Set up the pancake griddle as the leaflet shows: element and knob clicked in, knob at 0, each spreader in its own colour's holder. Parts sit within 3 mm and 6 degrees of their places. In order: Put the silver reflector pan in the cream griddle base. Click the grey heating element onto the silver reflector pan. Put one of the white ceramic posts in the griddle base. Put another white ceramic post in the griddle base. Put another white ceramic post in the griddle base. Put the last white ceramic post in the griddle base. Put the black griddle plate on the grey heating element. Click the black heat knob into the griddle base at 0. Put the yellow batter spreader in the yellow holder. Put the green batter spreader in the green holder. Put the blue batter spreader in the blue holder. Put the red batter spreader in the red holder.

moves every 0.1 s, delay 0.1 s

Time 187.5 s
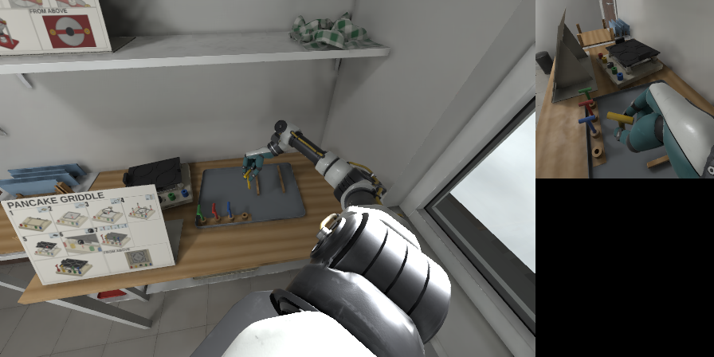C546 R480634381469575442411498545000t516536624i516556625m506544565r490542558l479541552e557594330 E451546

hold
B501500503
B505500511
R499498499 B512499523
B518499535
B524499546
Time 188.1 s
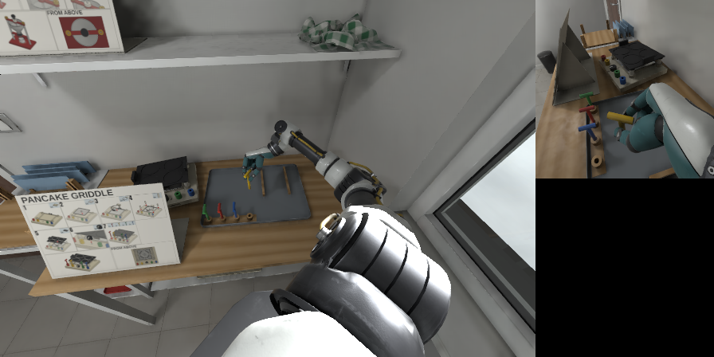C545 R479633382469576443411498545000t516536624i516556625m506545566r490542558l479541553e558594330 E451546

B529499556
B533498565
B536499570
B538499576
B539499578
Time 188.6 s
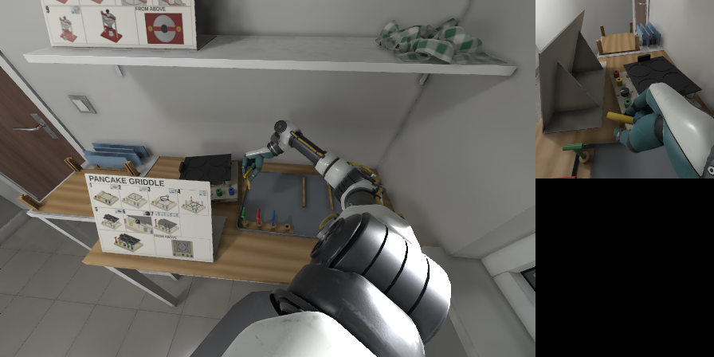C546 R479634381469575442411498545000t516536624i516556625m506545566r490542558l479541553e561594327 E451546

B539499578
B540500578
B537500572
B534499567
B530499560
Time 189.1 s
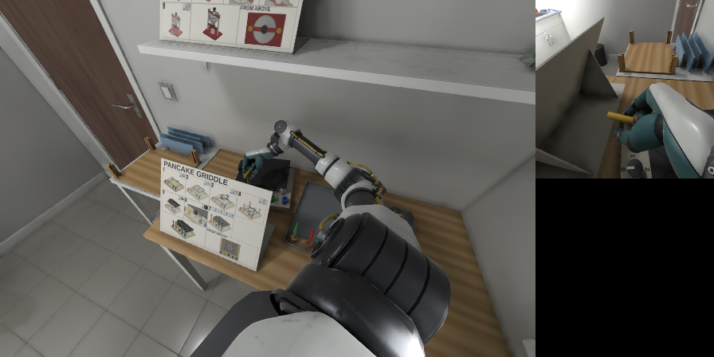C546 R480634381469575442411498545000t516536624i516556625m506545566r490542558l479541553e561594326 E451546

B525499550
B520499540
B514499528
B508499516
hold
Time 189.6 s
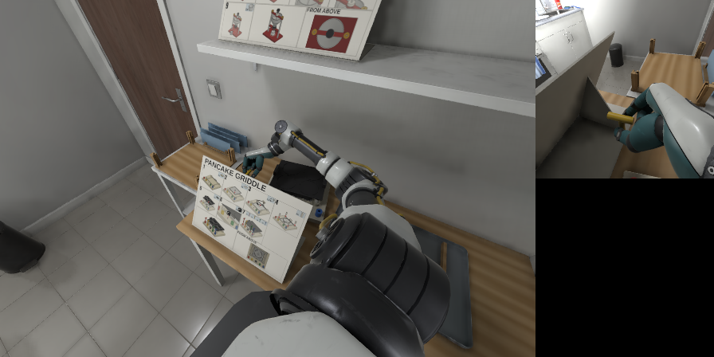C546 R480634381469575442411498545000t516536624i516556625m506545566r490542558l479541553e559594329 E451546

hold
hold
hold
hold
R509498498500499500500
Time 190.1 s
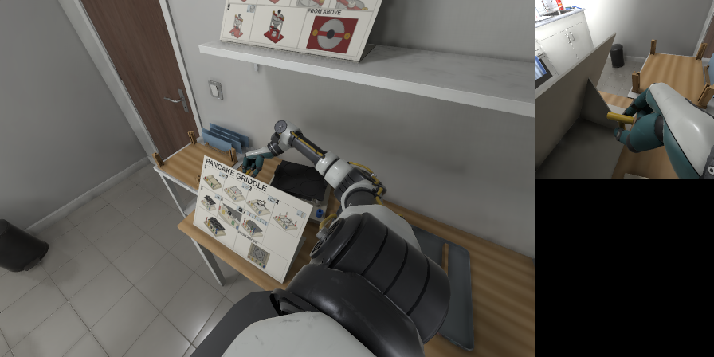C546 R480634381469575442411498545000t516536624i516556625m506545566r490542558l479541553e557594331 E451546

R522498496500498500500
R535498494500498500500
R541498493500497500500
R547499492500497500500
R549502491500497500500t500506498
